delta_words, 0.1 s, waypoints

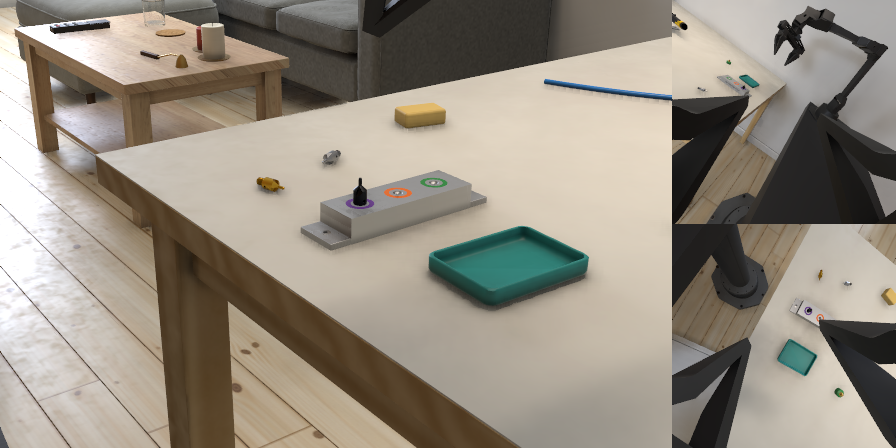R 32 82 505, -31 89 33, 19 -28 94, 66. L -328 49 768, 76 12 -63, -58 -29 -76, 66. Camera 275, 0 40 92, 100 0 0

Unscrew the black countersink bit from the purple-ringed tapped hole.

R right 4 down 42 away 49 tipnear 6 ccw 16 tipright 9 L up 1 tipaway 0
